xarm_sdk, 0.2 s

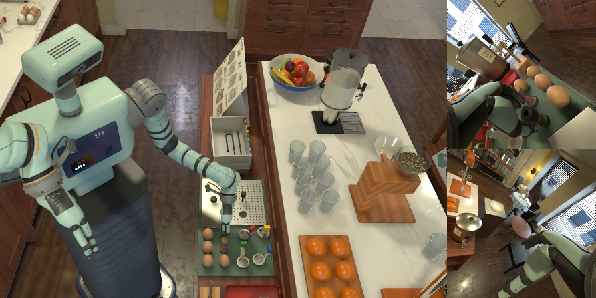R 432 -183 735, 0 0 -100, 100 0 0, 81, tips 13 -10 103, 18 89 104, 3 90 105. L 331 327 85, -1 0 -100, -80 60 0, 40, tips 13 -13 105, 18 -66 105, 4 -65 105. Base. Camera 880 -260 1420, -47 47 -74, 66 75 5
right.set_servo_cartesian([431.9, -182.9, 735.4, -180.0, -0.1, 90.0])
right.set_gripper_position(850)
right.move_thumb(12.6, -10.3, 103.3)
right.move_index(17.8, 89.0, 104.3)
right.move_middle(3.4, 89.6, 105.3)
left.set_servo_cartesian([331.0, 326.9, 84.5, 179.8, -0.3, -126.6])
left.set_gripper_position(421)
left.move_thumb(12.8, -13.1, 104.6)
left.move_index(17.7, -65.9, 105.0)
left.move_middle(3.5, -65.4, 104.8)
base.move(0.0, 0.0, 0.0)

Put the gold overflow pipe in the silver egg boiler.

right.set_servo_cartesian([431.8, -182.5, 735.9, -179.9, -0.1, 90.0])
left.set_servo_cartesian([330.8, 328.0, 74.0, 179.8, -0.2, -126.6])
left.set_gripper_position(423)
left.move_thumb(12.4, -13.4, 104.0)
left.move_index(17.7, -65.8, 104.7)
left.move_middle(3.6, -65.5, 104.9)
base.move(0.1, 0.0, 0.0)
